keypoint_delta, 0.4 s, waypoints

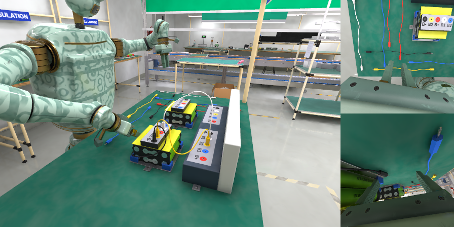R -159 394 663, 37 70 61, -86 1 50, 100. L -25 180 1106, 12 99 -7, -51 0 -86, 23. Base. Camera 431, 1 41 91, 100 -1 0

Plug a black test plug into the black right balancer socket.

R499519499501500500501500501 L500500500
